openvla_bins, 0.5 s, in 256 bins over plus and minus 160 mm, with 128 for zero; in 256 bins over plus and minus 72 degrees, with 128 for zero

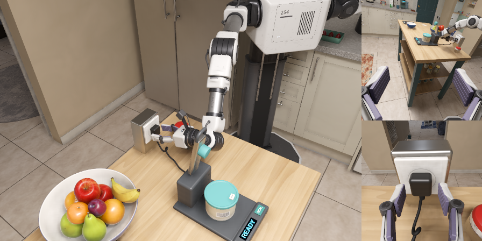R -77 45 1158, -82 -11 56, 52 -54 66, 52. L 927 -270 1090, -82 47 -31, -57 -62 54, 96. Camera 868, -4 -77 -63

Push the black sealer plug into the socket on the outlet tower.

146 127 113 128 128 128 139 125 129 127 128 128 128 255
